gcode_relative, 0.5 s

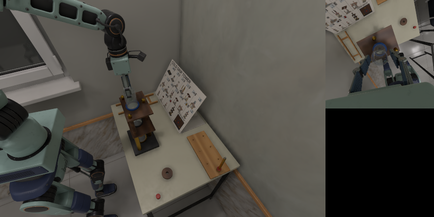R 431 119 407, 0 0 -100, 1 -100 0, 69. Base. Camera 472 -429 874, 12 66 -74, 97 -23 -4

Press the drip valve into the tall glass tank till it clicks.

G91 G1 X0.1 Y-0.1 Z28.4
